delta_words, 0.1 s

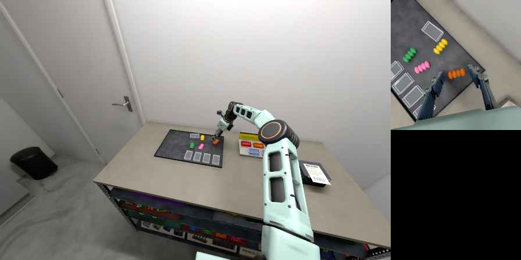R 155 604 730, -26 94 23, 66 0 75, 68. Base. Camera 666, 0 60 80, 100 0 0

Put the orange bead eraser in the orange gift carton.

R down 8 near 1 tipaway 0 B500500500
